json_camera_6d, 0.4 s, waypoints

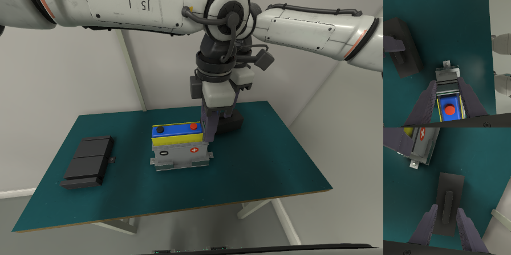R 118 -66 512, 0 66 75, -31 -71 63, 41. L 43 7 396, 1 65 76, 12 75 -65, 44. Base. Camera 445, 0 -66 -75
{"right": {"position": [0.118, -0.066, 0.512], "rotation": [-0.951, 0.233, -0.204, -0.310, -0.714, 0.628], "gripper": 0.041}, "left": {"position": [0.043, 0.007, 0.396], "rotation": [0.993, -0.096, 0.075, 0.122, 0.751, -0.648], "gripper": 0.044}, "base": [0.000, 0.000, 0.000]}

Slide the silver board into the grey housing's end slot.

{"right": {"position": [0.118, -0.049, 0.533], "rotation": [-0.951, 0.233, -0.205, -0.310, -0.713, 0.629], "gripper": 0.041}, "left": {"position": [0.043, 0.007, 0.396], "rotation": [0.993, -0.096, 0.075, 0.122, 0.752, -0.648], "gripper": 0.060}, "base": [0.000, 0.000, 0.000]}
